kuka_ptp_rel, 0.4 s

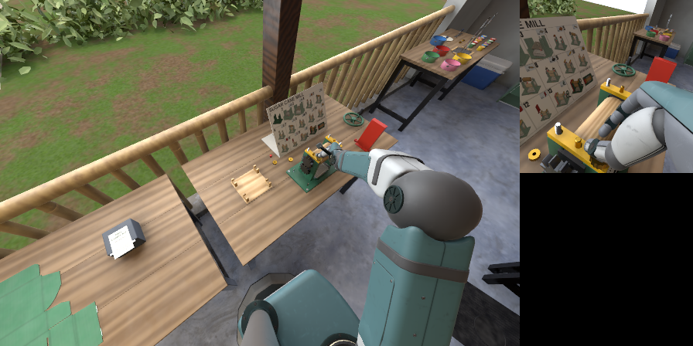R joints -50 44 95 -6 44, 479 544 976, -13 49 -86, 96 27 1, 2, tips 23 35 124, 16 61 123, 6 44 68. Torso joints 690. Base. Head 60 57. Camera -25 234 1628, 27 47 -84, 86 -50 0

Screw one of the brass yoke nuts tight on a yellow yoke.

PTP_REL {A1 -0.02, A2 0.06, A3 -0.08, A4 0.04, A5 0.00}
GRIP(28.5)
SET_thumb({thumb_x -2.9, thumb_y -13.3, thumb_z -0.1})
SET_index({index_x -0.2, index_y 10.3, index_z 0.3})
SET_middle({middle_x 0.0, middle_y 0.6, middle_z 3.4})
